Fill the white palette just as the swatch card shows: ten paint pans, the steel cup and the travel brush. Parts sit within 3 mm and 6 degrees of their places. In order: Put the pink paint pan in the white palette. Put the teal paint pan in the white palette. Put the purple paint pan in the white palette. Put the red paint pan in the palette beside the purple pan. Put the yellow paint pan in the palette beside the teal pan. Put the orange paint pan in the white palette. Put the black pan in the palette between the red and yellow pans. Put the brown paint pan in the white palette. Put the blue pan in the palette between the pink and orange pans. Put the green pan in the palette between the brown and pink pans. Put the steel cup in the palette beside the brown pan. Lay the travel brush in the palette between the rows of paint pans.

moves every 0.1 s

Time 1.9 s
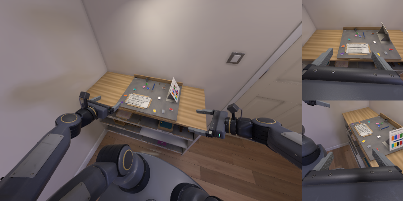C548 R550605314428550547555500584110e582532222 L442601341523542588595509470110e438553216

hold
B501503500
B505512500
B509524500
B514537500
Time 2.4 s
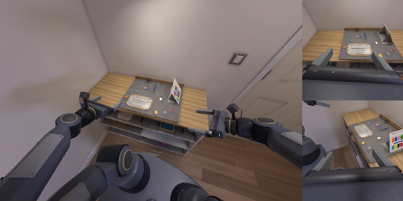C548 R549605314428550548555500583110e581532223 L441600342523542588595510470110e437553217

B517546501
B521553501
B523558500
B524561500
B523560501
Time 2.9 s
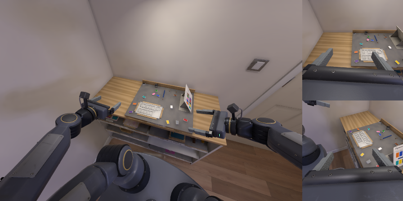C548 R550605313428550547555500584110e582532221 L442601341523542588595509470110e438553216

B521558501
B519552500
B517544500
B514535500
B509523500
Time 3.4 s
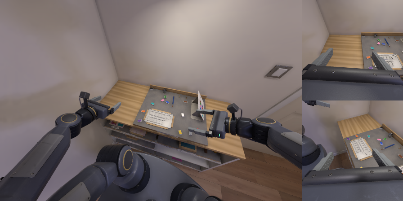C548 R550605313428551547555500584110e583532220 L442601341524542587595509470110e440553214

B504511500
hold
hold
hold
hold
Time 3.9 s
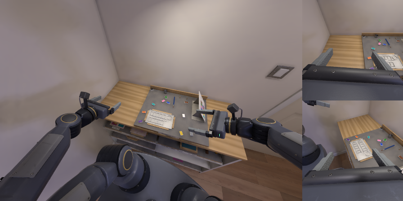C548 R550605314428550547555500584110e582532222 L442601341523542588595509470110e438553216

hold
hold
hold
R505498497500502500500 L501498507500500503500
R512495493500505500500 L503496516500501507500
R519493489500508500500 L507495526499502511500
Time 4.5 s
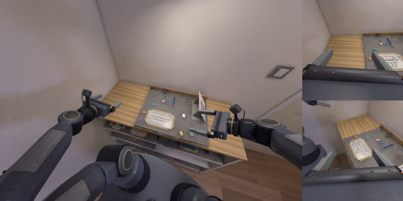C548 R551605313429550549557500582110e581532219 L442600344522543588595512470110e437550219

R524491485500510500500 L511496534499503514500
R529489481500512500500 L519499540499504516500
R532488477500514500500 L526503543499505516500
R532488475500514500500 L531509542499506513500
R530489474500513500500 L534513539499507510500
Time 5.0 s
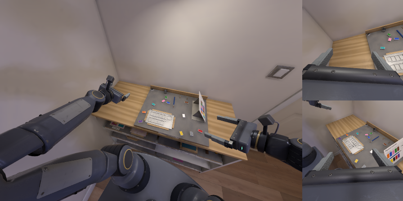C548 R567599302442550565575500566110e570533201 L453601366516551585585537462110e436535247

R526490476500512500500 L533515530498506508500
R522491477500510500500 L531516524498505506500
R519492479499509500500 L528515519498504504500
R518492479499508500500 L528516516497504503500
R516493481500507499500 L526516513497504502500
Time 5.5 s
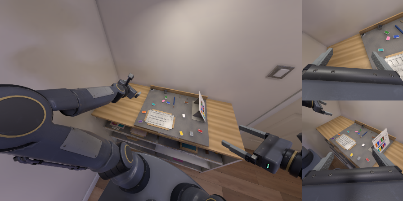C548 R578594291455550574585500552110e558537190 L468609378518556581577543453110e441530271

R516494481500507500500 L528516512497504501460
R515493479500508500500 L534520512496505500460
R515493479500508500500 L541526510494505500460e465523557
R511494483500506500500 L546531506492506499500e472528563
R509496489500504500500 L547532501491506499460e485529561
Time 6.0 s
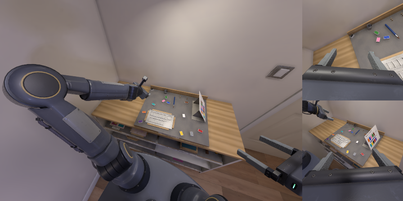C548 R587590279466550580592500539110e549539185 L489623384524564573572539442082e430538298

R505498494 L548531497489505498460
L548529492488504496463
L546526487486504494500
L546524482485505493500e509525536
L541518480485505494500e508522529
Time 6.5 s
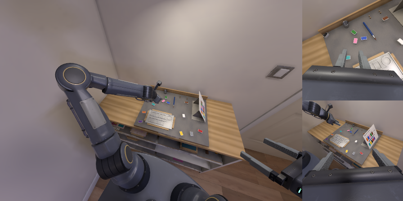C548 R588590278468550580593500537110e548540184 L514638380535577553569517429032e431552323

L533512481487504494500e506517521
L523505485490503495500
L514502489493502496500
L507500494496501498500
hold
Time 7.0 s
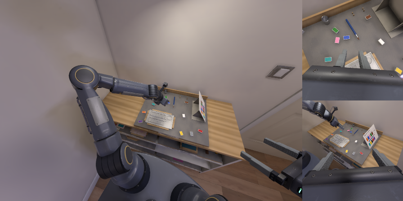C548 R588590278468550580593500537110e548540184 L525642373543582538566501425032e433558330

hold
hold
hold
hold
R499499498 L499499499
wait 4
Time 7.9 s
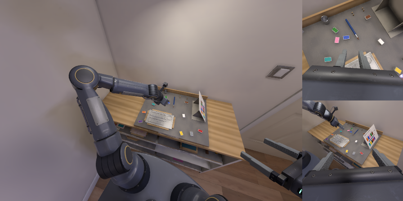C548 R588590277468550580593500537110e547540184 L525642373543582538566500424032e433558330

L500501502
L502503511500501501500
L503507523500501502500e502518517
L504512533499501503500e504528524
L504519538497502504500e507535527
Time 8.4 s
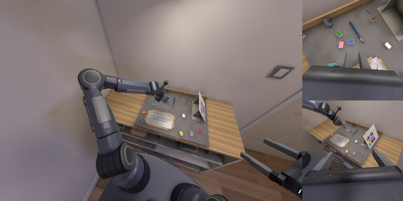C548 R588590277468550580593500537110e547540184 L526646384541584536564501423032e434565336

L502525538496502505500e510539527
L500528533496502505500e511538524
L499528527496503505500e511534519
L498524518496502504500e509526513
L498515509497501502500
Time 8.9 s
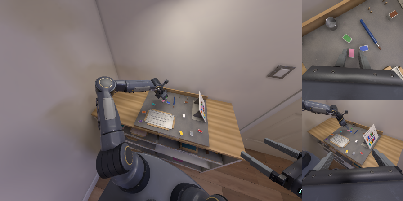C548 R588590277468550580593500537110e547540184 L526660398535590527561500421032e439584348

L499505503
L500500500
hold
hold
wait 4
L500508498
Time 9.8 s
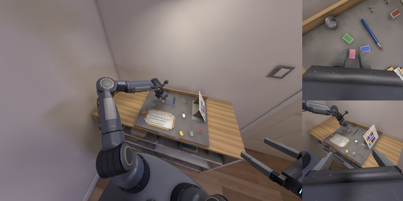C548 R588590277468550580593500537110e547540184 L526661399535590526561500420032e439585348

L500517498
L500517499500501501500
L500510499
L500504499501500500500
hold
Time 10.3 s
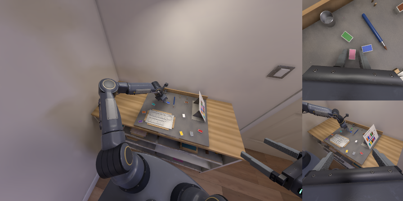C548 R588590277468550580593500537110e547540184 L527667399535590526560500420032e440588350

hold
L499499499500500500482
hold
hold
hold
hold
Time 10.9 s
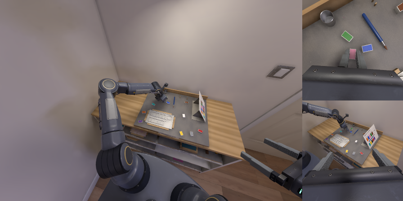C548 R588590277468550580593500537110e547540184 L526668399535590527560500420019e440588349

hold
hold
L500499500500500500495
hold
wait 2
L500491498
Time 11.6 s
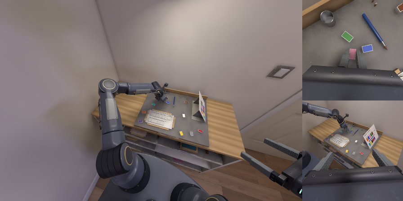C548 R588590277468550580593500537110e547540184 L526667399535590527560500420018e440588350

L499483495500499500500
L495477486500494500500
L490476475500489500500
L487481467500487500500
L485488463500486500500
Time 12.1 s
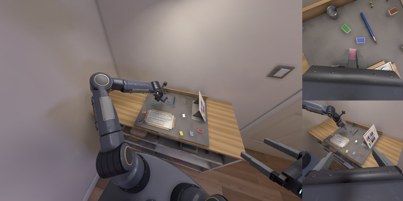C548 R588590277468550580593500537110e547540184 L522657388530590532572500431018e438575344

L485494460500486500500e495472483
L484497460499486500500
L484502460499486500500
L485506462500486500500
L487510468500485500500
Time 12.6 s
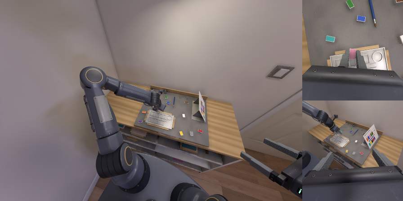C548 R588590277468550580593500537110e547540184 L514658367521590539587500451018e437563336

L490513476499485500500
L494513486499485500500
L497509493500487500500e509508509
L498504498500492500500
L499501499
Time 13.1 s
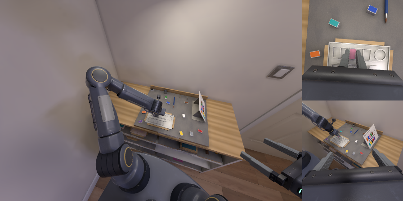C548 R588590277468550580593500537110e547540184 L512663362513590542595500470018e441564338

hold
hold
L499505500
L499511500
L499510499
L500505499500500500510
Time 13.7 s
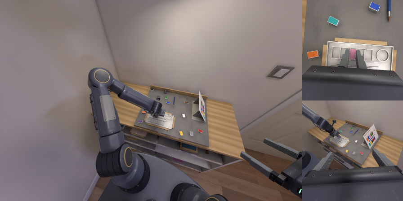C548 R588590277468550580593500537110e547540184 L512666362513590542596500470018e442566340

L500502499
hold
hold
hold
hold
L499492500
